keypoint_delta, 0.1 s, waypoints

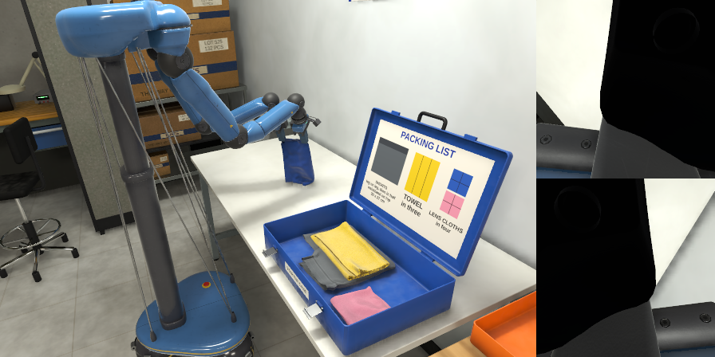R 129 595 1629, 18 91 38, 39 -42 82, 2. L 25 595 1680, 18 91 38, -39 42 -82, 2. Base. Camera 850, -3 43 90, 100 7 0

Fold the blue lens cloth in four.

R482536463497501494501498502 L482536463498502494502499502 B500501500
